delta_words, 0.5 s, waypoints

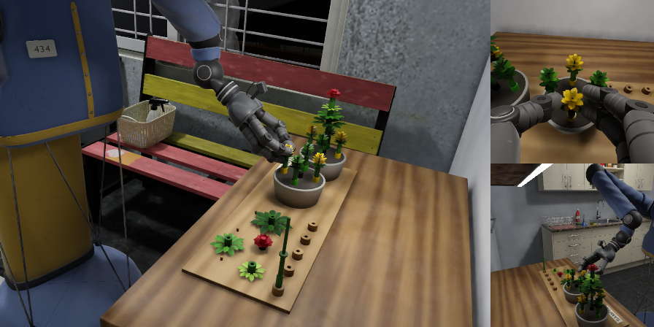R 131 439 933, 76 56 -34, -41 0 -91, 26, tips 0 -25 176, 15 23 178, -15 23 178. Base. Camera 571, 4 46 89, 100 -8 0

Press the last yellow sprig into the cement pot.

R left 1 down 9 tipaway 0 close 17t500512496i500488496m500490497 B500500500
